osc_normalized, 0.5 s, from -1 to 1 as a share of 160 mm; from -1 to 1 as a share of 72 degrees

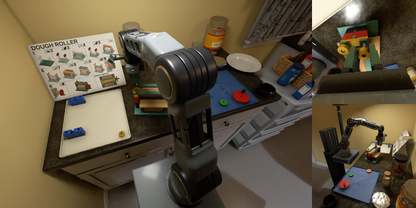R 524 74 168, 0 0 -100, 95 -31 0, 25. Base. Camera 12 142 602, 59 -20 -78, -32 -95 0

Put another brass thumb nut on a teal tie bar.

[-0.005, -0.001, -0.024, 0.000, 0.000, 0.000, 0.99, 0.000, 0.000, 0.000]
